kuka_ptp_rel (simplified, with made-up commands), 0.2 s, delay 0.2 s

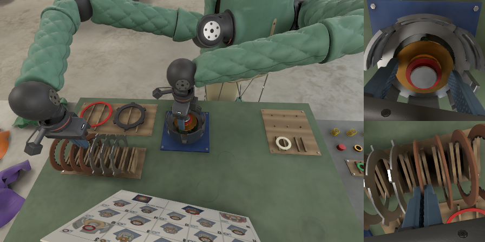R joints 34 112 -33 101 107 -89 17, 502 -805 136, 0 0 -100, -31 -95 0, 3. L joints 115 -18 -96 88 -65 77 -17, 457 -459 87, 0 0 -100, -87 50 0, 72. Torso joints 475. Camera 838 -536 629, -56 10 -82, 24 97 -5

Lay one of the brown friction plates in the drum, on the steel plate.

R: PTP_REL {A1 -1.67, A2 -0.05, A3 5.86, A4 -2.09, A5 0.89, A6 -4.51, A7 -0.09}
R: GRIP(0.0)
L: PTP_REL {A1 -0.55, A2 1.61, A3 2.26, A4 -0.69, A5 0.15, A6 -3.35, A7 -1.25}
L: GRIP(63.1)
